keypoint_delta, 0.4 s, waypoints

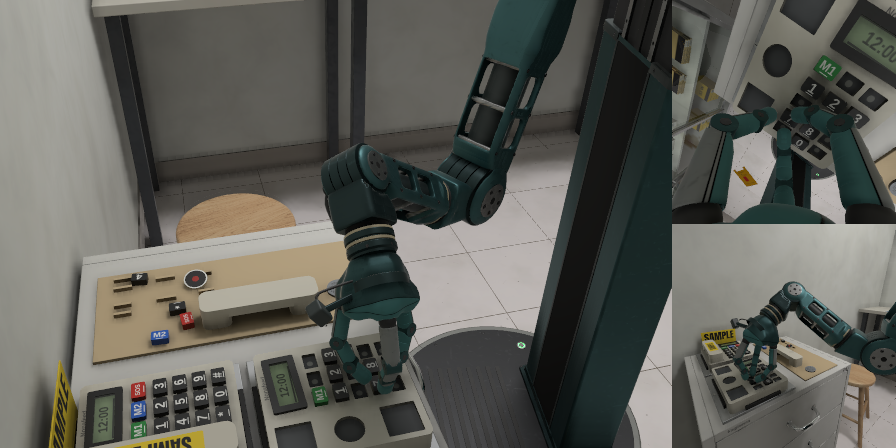R 50 630 564, 6 96 -26, -24 27 93, 21, tips 0 -19 152, 16 9 152, -16 10 152. Base. Camera 696, 0 58 81, 100 0 0

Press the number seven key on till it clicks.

R503497477487519566492500545t500506500i494497500m506497500 B500500500
